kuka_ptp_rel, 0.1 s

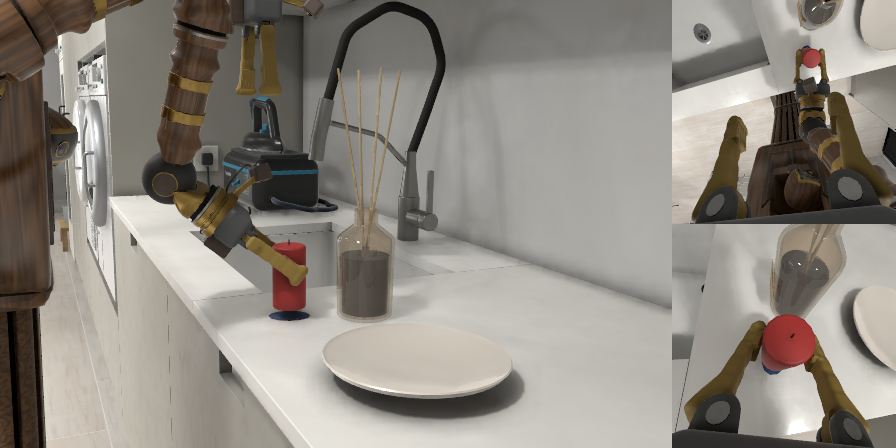R joints 125 -10 27 129 44 66 -12, 450 -128 73, 77 -19 -61, -24 -97 0, 44. L joints 151 -11 42 78 -13 -73 46, 428 -46 324, 0 0 -100, 0 -100 0, 100. Torso joints 471. Camera 124 -994 303, 41 90 -18, 91 -41 1

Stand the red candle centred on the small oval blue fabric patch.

R: PTP_REL {A1 -0.29, A2 0.12, A3 0.10, A4 -0.11, A5 -0.04, A6 0.25, A7 -0.14}
R: GRIP(34.8)
L: PTP_REL {A1 0.04, A2 0.02, A3 0.01, A4 -0.02, A5 0.01, A6 -0.05, A7 0.00}
